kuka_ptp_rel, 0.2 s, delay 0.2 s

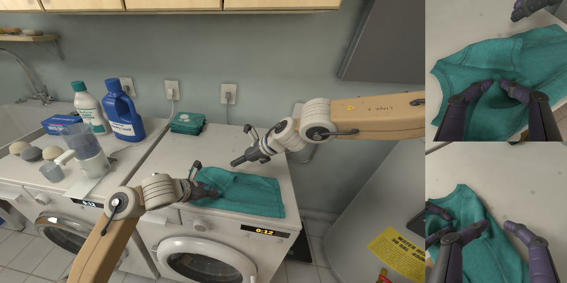R joints 111 25 -124 90 -29 0 -146, 563 -118 76, 47 41 -78, 60 -80 -6, 24, tips 0 -21 146, 0 20 146. L joints 29 -5 -21 96 -52 -66 135, 498 -12 17, 56 -50 -66, -62 -78 7, 10, tips 0 15 144, 0 -12 145. Torso joints 456. Base. Head -3 36. Camera 114 -5 491, 81 -4 -58, -5 -100 0

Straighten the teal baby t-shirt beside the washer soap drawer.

L: PTP_REL {A1 0.13, A2 -0.03, A3 0.40, A4 -0.16, A5 -0.39, A6 0.07, A7 0.02}
L: GRIP(0.0)
L: SET_thumb({thumb_x 0.0, thumb_y -1.6, thumb_z 0.2})
L: SET_index({index_x 0.0, index_y 1.2, index_z 0.1})
